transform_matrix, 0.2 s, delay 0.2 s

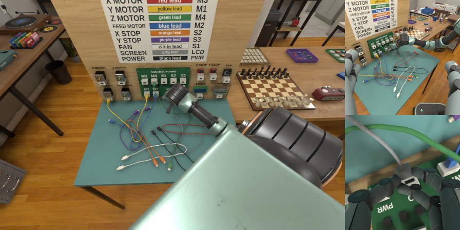R 539 -448 91, 54 -37 -75, 77 57 28, 3, tips 0 -11 145, 12 20 148, -12 -2 140. L 431 128 495, 0 -96 -29, -100 0 0, 126, tips 0 75 145, 12 -74 147, -12 -74 147. Base. Camera 108 -52 687, 45 -42 -78, -68 -73 0
right matrix: -0.325 0.774 0.544 0.539 0.736 0.568 -0.368 -0.448 -0.593 0.281 -0.754 0.091; gripper: 0.003; thumb: 0.000 -0.011 0.145; index: 0.012 0.020 0.148; middle: -0.012 -0.002 0.140
left matrix: 0.003 -1.000 -0.001 0.431 -0.290 0.000 -0.957 0.128 0.957 0.003 -0.290 0.495; gripper: 0.126; thumb: 0.000 0.075 0.145; index: 0.012 -0.074 0.147; middle: -0.012 -0.074 0.147
base: 0.000 0.000 0.000

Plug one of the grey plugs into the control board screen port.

right matrix: -0.330 0.775 0.539 0.535 0.740 0.567 -0.363 -0.445 -0.587 0.279 -0.760 0.090; gripper: 0.000; thumb: 0.000 0.005 0.138; index: 0.012 -0.002 0.139; middle: -0.012 -0.002 0.139
left matrix: 0.002 -1.000 -0.001 0.431 -0.290 0.000 -0.957 0.128 0.957 0.002 -0.290 0.495
